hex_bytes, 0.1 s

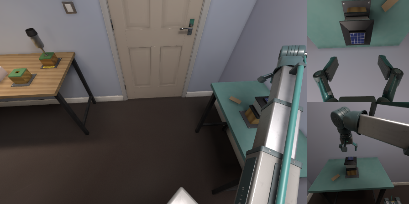R 644 541 518, 42 91 4, -7 -1 100, 90. Base. Camera 834, 0 78 62, 100 0 0

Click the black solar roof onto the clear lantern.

8018087FA800800800103800800800
